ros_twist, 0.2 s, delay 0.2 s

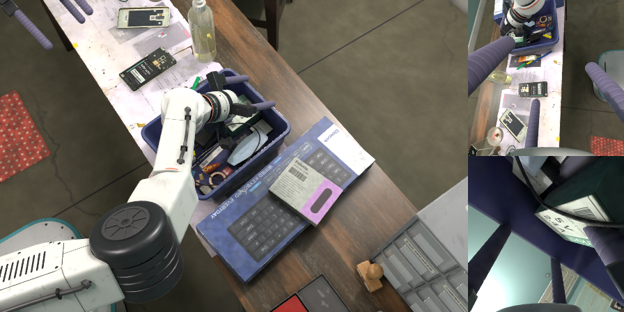R 826 -59 50, 79 8 -61, -60 -6 -80, 95. L 540 197 267, 22 -73 -65, -97 -23 -8, 116. Camera 461 -547 1014, 23 36 -90, 83 -56 -1

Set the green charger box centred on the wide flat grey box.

right_twist: {linear: {x: 0.002, y: 0.000, z: 0.003}, angular: {x: -0.01, y: 0.01, z: 0.00}}
right_gripper: {position: 0.074}
left_twist: {linear: {x: 0.000, y: 0.000, z: 0.000}, angular: {x: 0.00, y: 0.00, z: 0.00}}
left_gripper: {position: 0.116}
